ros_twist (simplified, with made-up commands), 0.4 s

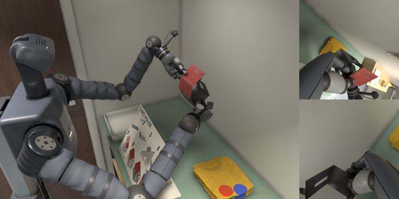R 677 42 389, 12 98 13, 77 -1 -64, 0, tips 15 40 123, 21 52 126, 5 50 125, -13 47 121, -27 49 110. L 632 101 502, 18 -98 -7, -55 -16 82, 0, tips 15 -42 124, 22 -52 125, 7 -53 125, -10 -43 56, -22 -42 51. Camera 326 -862 993, 12 85 -52, 98 -18 -6

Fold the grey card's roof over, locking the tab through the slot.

right_twist: {linear: {x: 0.013, y: 0.005, z: 0.003}, angular: {x: -0.07, y: -0.39, z: -0.07}}
right_gripper: {position: 0.000}
right_thumb: {thumb_x: 0.000, thumb_y: 0.000, thumb_z: 0.000}
right_index: {index_x: 0.000, index_y: 0.000, index_z: 0.000}
right_middle: {middle_x: 0.000, middle_y: 0.000, middle_z: 0.000}
right_ring: {ring_x: 0.000, ring_y: 0.000, ring_z: 0.000}
right_little: {little_x: 0.000, little_y: 0.000, little_z: 0.000}
left_twist: {linear: {x: -0.002, y: 0.022, z: -0.035}, angular: {x: -0.25, y: 0.52, z: -0.06}}
left_gripper: {position: 0.000}
left_thumb: {thumb_x: 0.000, thumb_y: 0.000, thumb_z: 0.000}
left_index: {index_x: 0.000, index_y: 0.000, index_z: 0.000}
left_middle: {middle_x: 0.000, middle_y: 0.000, middle_z: 0.000}
left_ring: {ring_x: 0.000, ring_y: 0.000, ring_z: 0.000}
left_little: {little_x: 0.000, little_y: 0.000, little_z: 0.000}
